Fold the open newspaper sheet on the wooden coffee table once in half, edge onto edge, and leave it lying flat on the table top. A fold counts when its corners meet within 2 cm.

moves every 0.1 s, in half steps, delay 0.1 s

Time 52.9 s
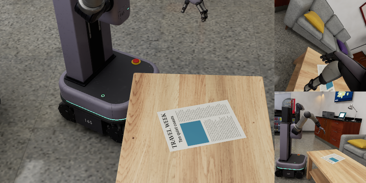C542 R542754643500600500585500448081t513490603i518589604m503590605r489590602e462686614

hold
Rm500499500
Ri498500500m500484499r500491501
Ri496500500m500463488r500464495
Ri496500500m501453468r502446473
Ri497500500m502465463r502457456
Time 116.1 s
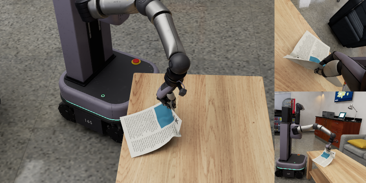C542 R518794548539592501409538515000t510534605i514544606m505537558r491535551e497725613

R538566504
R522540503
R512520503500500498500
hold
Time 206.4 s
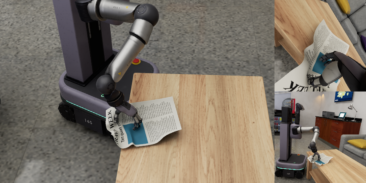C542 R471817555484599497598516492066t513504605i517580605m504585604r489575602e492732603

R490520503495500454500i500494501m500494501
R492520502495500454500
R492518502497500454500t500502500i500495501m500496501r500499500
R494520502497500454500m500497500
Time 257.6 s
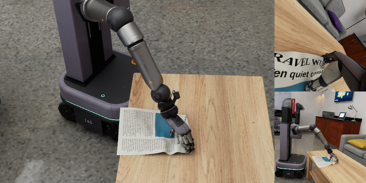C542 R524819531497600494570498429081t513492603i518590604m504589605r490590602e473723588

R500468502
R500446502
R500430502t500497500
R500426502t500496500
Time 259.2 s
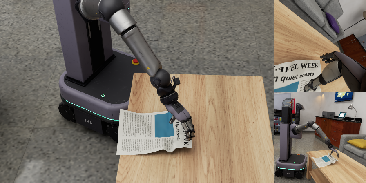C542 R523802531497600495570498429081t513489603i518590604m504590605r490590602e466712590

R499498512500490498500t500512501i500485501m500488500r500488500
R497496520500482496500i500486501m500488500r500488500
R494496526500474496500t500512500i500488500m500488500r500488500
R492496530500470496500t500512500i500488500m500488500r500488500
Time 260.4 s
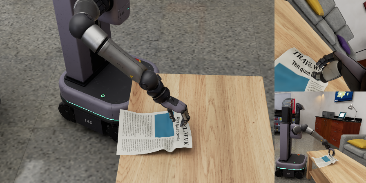C542 R521802544507600496596492474021t513522605i518555605m504555605r490556602e437725578

R490504527500452492500t500502500i500499500
R491506523500452492500i500501500m499500500
R493506522500452492500
R495508522498450492500i500501500
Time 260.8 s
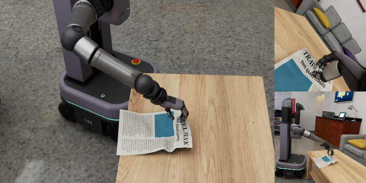C542 R520804548512599499599488500018t513524605i518554605m503555605r490555602e430735577

R495510520498450492500
R495512518498450492500
R495514516500450492500
R497514514500450492500
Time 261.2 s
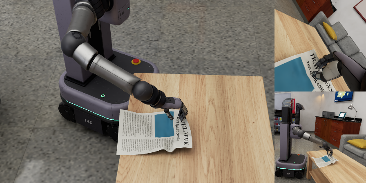C542 R519806551516599502595484528019t513524605i518555605m503555605r490555602e431740576

R497516512498450492500
R500516508498452492500
R500516506498454492500
R500514504500460494500
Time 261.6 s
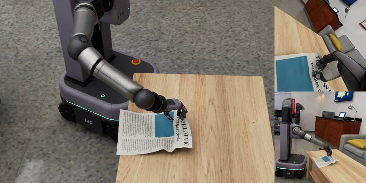C542 R519808552519598506583481552019t513524605i518555605m503555605r490555602e438744576

R500514504500468496500
R500524502500480498500
R500534502
R500540500
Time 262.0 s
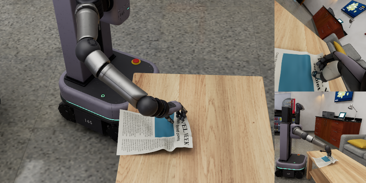C542 R519812553520598510574479563019t513524605i518555605m503555605r490555602e443747576

R498536502
R500524502
hold
hold
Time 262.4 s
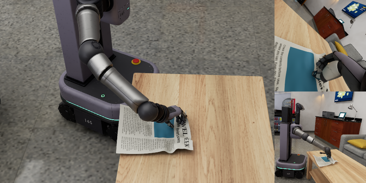C542 R519817553520598510574479564018t513524605i518555605m503555605r490555602e445749576

hold
hold
hold
R504506504492498508500t500495500i500505500m500505500r500505500
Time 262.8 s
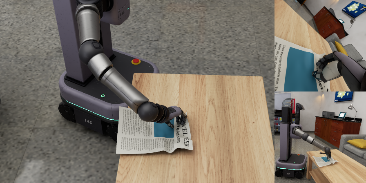C542 R519817553520598509574479564018t513524605i518555605m503555605r490555602e445749576

R506510506485498515500t500485499i500513500m500513500r500515499
R509512511479498523500t500473499i500521500m501518500r500526498
R509512511476498525500t500461497i500525500m501522501r500522500
R508512508483500519500t501460495i500519500m500523500r500521500
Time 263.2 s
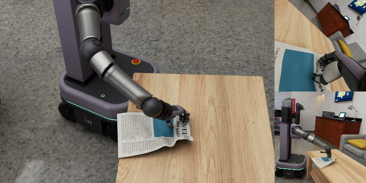C542 R520818554510600500575492566055t512507605i518576606m504573606r490578602e447746576

R504512506t502464489i500511499m500517499
R506506506t502479490i500506499
R506504506t500491495m500508499
R508504506t499503501
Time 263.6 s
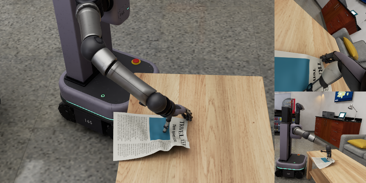C542 R521819554506600496575498566081t514474596i518588605m503589605r490590602e448744576

R508502506t499513506m500504500
R508502508t499513506
Rt499509504i500502499
R506502506
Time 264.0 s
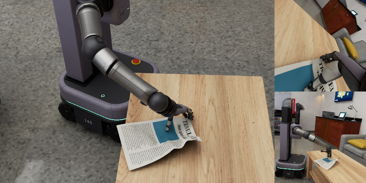C542 R522819555506600496575498566081t512487602i517588605m503591605r490590602e448744577

R506502506t500503501i500502499
R508502506t501503501i501503499m500500501
R506502508t501503501
R506504508
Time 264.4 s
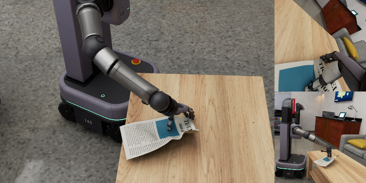C542 R523819556506600496575498566081t512489603i518589604m503592605r490590602e449744577

R506504508i500501500m500499500
R506504506t501502501
R508506506m500499500
R508506506m500499500
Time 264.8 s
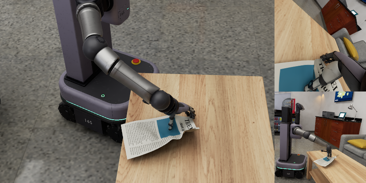C542 R524819557506600496575498566081t513489603i518589604m503590605r490590602e450744577

R506506508
R506506508t500503501
R506506508t500504501
R506506506
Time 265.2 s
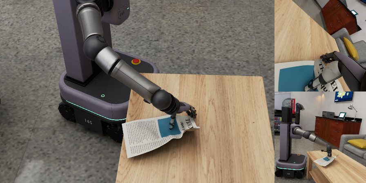C542 R525819558506600496575498566081t513489603i518590604m503589605r490590602e450744577

hold
hold
Rt501504501
R500498502
R500488502m500501501
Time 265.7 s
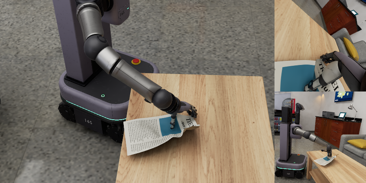C542 R525819558506600496575498566081t513490603i518590604m503589605r490590602e450744577

R500468502t501504501e488492497
R500446502
R500430502t500498500m500499500
R500424502t499496499
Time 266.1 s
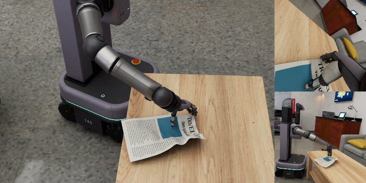C542 R525814558505600496575499566081t514494604i518590604m503590606r490590602e448741577

R500418502
R500418502
R500438502
hold
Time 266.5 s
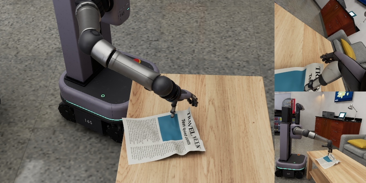C542 R526801558505600496575499566081t513490603i518590604m503589606r490590602e445736577

R500486502
hold
hold
hold
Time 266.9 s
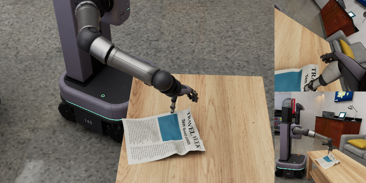C542 R525798558505600496575499566081t513490603i518590604m503589606r490590602e445735577

hold
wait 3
R500494500500508500500
R500490500500516500500
R498484500500528500500
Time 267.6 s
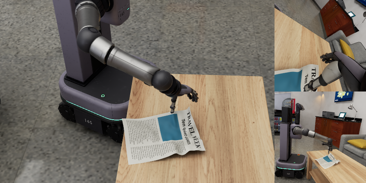C542 R525798558505600496576499565081t513490603i518590604m503589606r490590602e444735577

R496480500500538500500
R492478500500544500500
R488478499500548500500
R484478497500550500500
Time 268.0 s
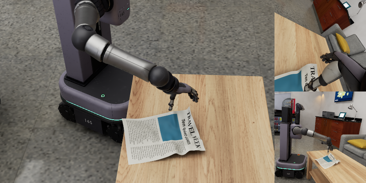C542 R525795558504600495588499547081t513490603i518590604m503589606r490590602e438732577

R482480497500550500500
R478482495500550500500
R474484494500548500500e453486507
R470486492500548500500
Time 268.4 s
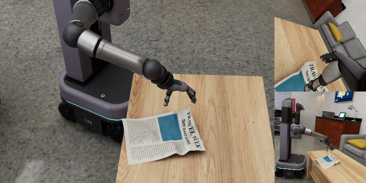C542 R521792557502600494598499521081t513490603i518590604m503589606r490590602e431728578

R469486490500550500500
R465488490500550500500
R461488488500550498500
R457490487500550500500
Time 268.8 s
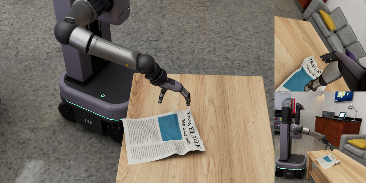C542 R516790555500600494600499493081t513490603i518590604m503589606r490590602e424726580

R455492487500550500500e453504511
R451494485500550500500e449522509
R447496483500550500500e442556507
R447498483500546500500e440584506
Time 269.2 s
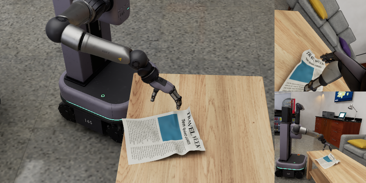C542 R508789553499600494594499466081t513490603i518590604m503589606r490590602e415729581

R451498483500542500500e450600505
R459498488498534500500
R469500490498528500500
R480500495
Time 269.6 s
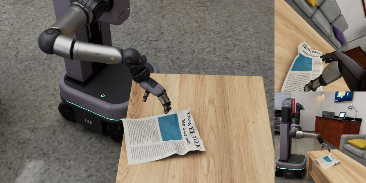C542 R500789550498600494584498445081t513490603i518590604m503589606r490590602e408744583

R490498497
hold
hold
hold
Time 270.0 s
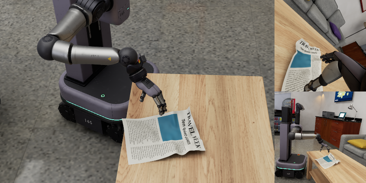C542 R498789549498600494581498441081t513490603i518590604m503589606r490590602e407747583

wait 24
R514500499500506500500t500510501i500492501m500495499r500494500
R530500498500512502500t500517501i500485501m500488499r500487500e539414486
R554500495500520502500t500515501i500486501m500489500r500488500
R574502496500524500500t500513500i500488500m500488500r500488500
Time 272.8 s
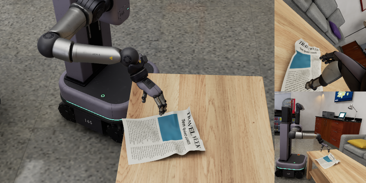C542 R501789549497600494578499438065t513502604i518578605m503581605r490581602e412735581

R588508497500530500500t500506500i500490500m500488500r500488500
R592514497500534498500t500506500i500496500m500489500r500493500
R594520498500538498500i500496500m500495500r500495500
R590524497500542498500t500502500i500499500m500501500r500497500
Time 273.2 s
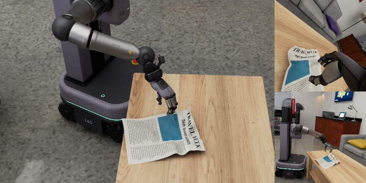C542 R514791548495600495566499425044t513511604i518568605m503568605r490569602e433720580

R582532499500544500500t500504500i500496500m500501500
R572538498500544500500t500501500i500499500m500499500
R562544498498544500500t500503500i500498500m500497500
R552548499498544498500t500499500i500501500
